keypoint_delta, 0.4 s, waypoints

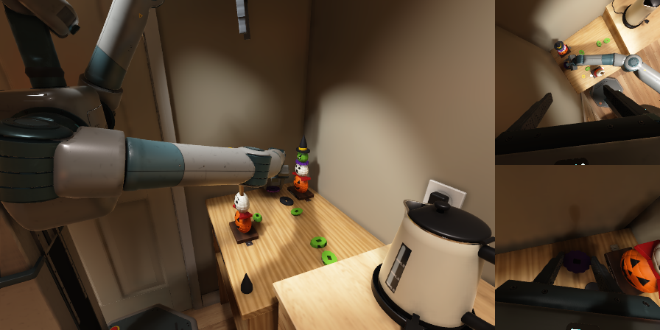R 113 537 1013, 3 83 56, 100 0 -4, 68. L -4 -135 915, 7 100 -1, -9 0 -100, 128. Base. Camera 577, -1 38 93, 100 3 0

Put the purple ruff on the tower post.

R511400446454500453429500525 L501500498499500501499499501 B500500500
